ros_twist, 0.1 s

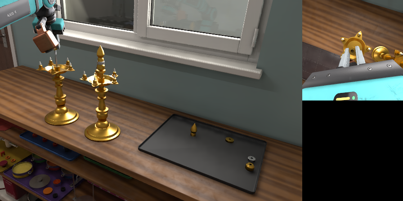R 541 -34 356, 40 7 -91, 17 -98 0, 19. Base. Camera -474 -572 622, 90 9 -42, 13 -99 6

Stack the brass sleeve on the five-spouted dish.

twist: {linear: {x: 0.000, y: 0.000, z: -0.116}, angular: {x: 0.00, y: 0.00, z: 0.00}}
gripper: {position: 0.000}
cmd_vel: {linear: {x: 0.000, y: 0.000}, angular: {z: 0.00}}
